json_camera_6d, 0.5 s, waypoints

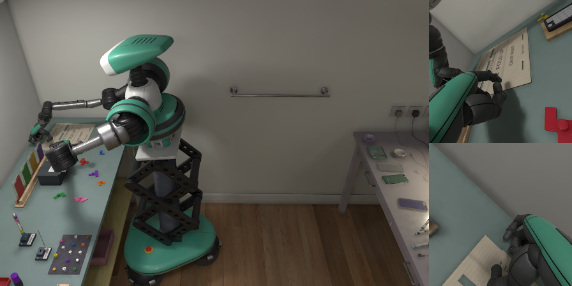R -935 3 2116, 17 79 59, -97 22 -1, 28, tips 16 17 107, 16 77 107, 6 43 74, -10 40 66, -22 39 60. L -767 65 2031, -7 64 77, 32 74 -59, 0, tips 33 -78 94, 29 -110 121, 5 -40 64, -10 -37 59, -22 -37 54. Base. Camera 1322, 0 -79 -61
{"right": {"position": [-0.935, 0.003, 2.116], "rotation": [0.145, 0.577, -0.804, -0.974, 0.225, -0.014], "gripper": 0.028, "thumb": [0.016, 0.017, 0.107], "index": [0.016, 0.077, 0.107], "middle": [0.006, 0.043, 0.074], "ring": [-0.010, 0.040, 0.066], "little": [-0.022, 0.039, 0.060]}, "left": {"position": [-0.767, 0.065, 2.031], "rotation": [0.944, -0.205, 0.258, 0.321, 0.743, -0.588], "gripper": 0.000, "thumb": [0.033, -0.078, 0.094], "index": [0.029, -0.110, 0.121], "middle": [0.005, -0.040, 0.064], "ring": [-0.010, -0.037, 0.059], "little": [-0.022, -0.037, 0.054]}, "base": [0.000, 0.000, 0.000]}

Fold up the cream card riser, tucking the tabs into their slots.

{"right": {"position": [-0.932, 0.013, 2.119], "rotation": [0.144, 0.577, -0.804, -0.975, 0.224, -0.014], "gripper": 0.028, "thumb": [0.016, 0.016, 0.107], "index": [0.016, 0.077, 0.107], "middle": [0.006, 0.044, 0.075], "ring": [-0.011, 0.040, 0.066], "little": [-0.021, 0.040, 0.060]}, "left": {"position": [-0.767, 0.072, 2.039], "rotation": [0.947, -0.203, 0.250, 0.315, 0.744, -0.590], "gripper": 0.000, "thumb": [0.033, -0.078, 0.095], "index": [0.029, -0.110, 0.121], "middle": [0.005, -0.040, 0.064], "ring": [-0.010, -0.037, 0.058], "little": [-0.022, -0.037, 0.055]}, "base": [0.000, 0.000, 0.000]}
